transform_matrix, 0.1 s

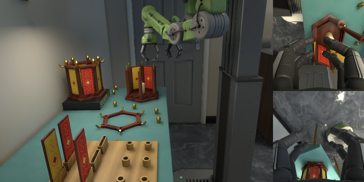R 152 -616 191, 0 0 -100, -90 43 0, 51, tips 18 -33 147, 18 33 147, -18 32 146, -18 -32 146. L 320 -188 244, 1 0 -100, 100 -3 1, 20, tips 18 18 146, 18 -18 146, -18 -18 147, -18 18 146. Base. Camera 264 1043 455, 12 -94 -31, -99 -10 -6
right matrix: -0.433 -0.902 0.003 0.152 -0.902 0.433 0.001 -0.616 -0.002 -0.003 -1.000 0.191; gripper: 0.051; thumb: 0.018 -0.033 0.147; index: 0.018 0.033 0.147; middle: -0.018 0.032 0.146; ring: -0.018 -0.032 0.146
left matrix: 0.028 1.000 0.006 0.320 1.000 -0.028 -0.005 -0.188 -0.005 0.006 -1.000 0.244; gripper: 0.020; thumb: 0.018 0.018 0.146; index: 0.018 -0.018 0.146; middle: -0.018 -0.018 0.147; ring: -0.018 0.018 0.146
base: 0.000 0.000 0.000

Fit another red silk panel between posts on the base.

right matrix: -0.433 -0.902 0.003 0.152 -0.902 0.433 -0.003 -0.615 0.001 -0.004 -1.000 0.191; thumb: 0.018 -0.034 0.147; ring: -0.018 -0.033 0.146
left matrix: 0.028 1.000 0.003 0.344 1.000 -0.028 0.010 -0.125 0.010 0.003 -1.000 0.241; thumb: 0.018 0.017 0.146
